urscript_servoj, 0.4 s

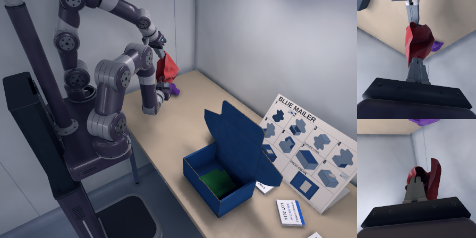R joints -35 30 51 97 -7 -86 0, 459 123 223, 74 67 -5, -67 74 0, 2. L joints -12 2 9 112 -23 37 57, 462 160 365, 41 15 -90, -48 87 -7, 2. Torso joints 805. Base. Camera -64 -870 951, 38 65 -66, 85 -53 -3
servoj([-0.6082, 0.5266, 0.8936, 1.6974, -0.1255, -1.4957, -0.0023]) # right
rq_move(250) # right
servoj([-0.2017, 0.0367, 0.1553, 1.9585, -0.3956, 0.6382, 0.9976]) # left
rq_move(250) # left
set_torso([0.805])
set_base([0.000, 0.000, 0.0000])

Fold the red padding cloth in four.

servoj([-0.6098, 0.5255, 0.8934, 1.6985, -0.1239, -1.4943, -0.0021]) # right
rq_move(158) # right
rq_move(255) # left
